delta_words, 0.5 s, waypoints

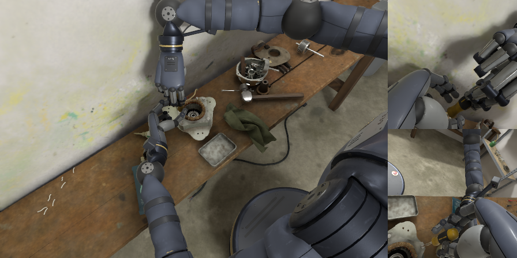R -61 589 474, -2 100 3, -3 2 -100, 14, tips 14 32 125, 24 61 126, 6 60 126, -10 42 57, -22 41 51. L -67 634 473, 71 7 70, 70 3 -71, 29, tips 15 -24 124, 24 -69 125, 7 -69 125, -10 -40 64, -22 -40 58. Base. Camera 783, -3 85 53, 100 3 0

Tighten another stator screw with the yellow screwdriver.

R right 1 away 1 cw 24 tipleft 1 close 14t501510498i499494498m500496499r500500500l500500500 L close 1t500500500i500500500m500500500r500500501l501501502 B500500500
